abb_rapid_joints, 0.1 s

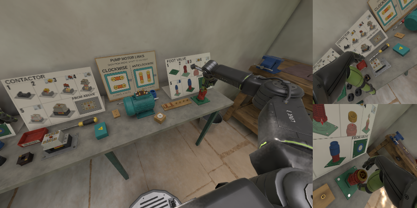R joints 92 57 -98 63 -123 71 -107, 593 -555 111, 2 -3 -100, 50 -86 3, 52, tips 15 14 124, 24 80 126, 6 81 125, -10 40 61, -22 39 55. L joints 3 100 18 121 89 -72 35, 407 370 260, 0 0 -100, -100 0 0, 96, tips 15 12 123, 21 -106 124, 4 -106 125, -13 -107 122, -28 -104 102. Torso joints 364. Base. Head -18 43. Camera 101 -26 538, 70 -23 -68, -31 -95 0
T_ROB_R: MoveAbsJ [92.4,56.8,-98.3,62.5,-123.1,70.6,-106.7], vmax, fine, tool0;
T_ROB_R: g_MoveTo 52.0;
T_ROB_R: Set_thumb [15.3,13.7,124.3];
T_ROB_R: Set_index [24.0,80.3,125.6];
T_ROB_R: Set_middle [6.5,80.9,124.9];
T_ROB_R: Set_ring [-9.5,40.1,60.7];
T_ROB_R: Set_little [-21.6,38.9,55.0];
T_ROB_L: MoveAbsJ [3.4,100.4,17.9,120.7,89.4,-71.8,35.5], vmax, fine, tool0;
T_ROB_L: g_MoveTo 96.0;
T_ROB_L: Set_thumb [15.0,12.0,123.1];
T_ROB_L: Set_index [21.1,-105.6,124.2];
T_ROB_L: Set_middle [4.0,-106.2,125.3];
T_ROB_L: Set_ring [-12.6,-106.9,121.5];
T_ROB_L: Set_little [-28.1,-104.4,102.2];
Set_torso [363.7];
Set_base [0.0,0.0,0.0];
Set_head [-18.2,42.6];

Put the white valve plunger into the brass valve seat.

T_ROB_R: MoveAbsJ [93.3,57.0,-98.0,62.6,-122.7,71.4,-107.4], vmax, fine, tool0;
T_ROB_R: g_MoveTo 52.1;
T_ROB_R: Set_thumb [15.4,13.1,124.3];
T_ROB_R: Set_index [24.0,79.9,125.6];
T_ROB_R: Set_middle [6.4,80.4,124.9];
T_ROB_R: Set_ring [-9.5,40.4,62.1];
T_ROB_R: Set_little [-21.1,38.9,56.8];
Set_base [0.0,-0.2,0.0];
Set_head [-18.1,42.6];
